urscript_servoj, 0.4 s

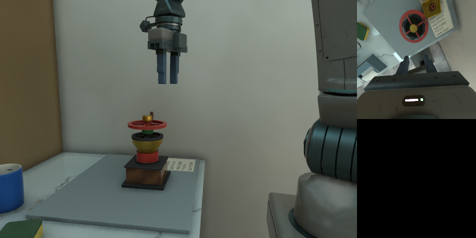R joints -60 11 -86 100 11 80 172, 443 -115 312, 0 0 -100, -35 -94 0, 40. Torso joints 488. Camera 257 504 316, 24 -96 -17, -97 -25 1
servoj([-1.0444, 0.1873, -1.5053, 1.7389, 0.1929, 1.3909, 3.0016])
rq_move(162)
set_torso([0.488])

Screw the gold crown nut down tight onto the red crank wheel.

halt
